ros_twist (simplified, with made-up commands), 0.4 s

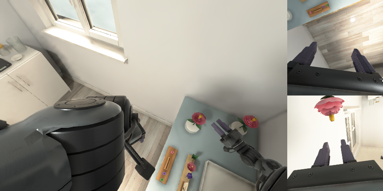R 228 -536 1062, 100 -2 -3, 2 100 0, 32. L 318 -34 1364, 0 0 -100, 0 100 0, 94. Base. Camera 220 -38 1757, 47 -30 -83, -53 -85 0

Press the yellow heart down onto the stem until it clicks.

finished: true
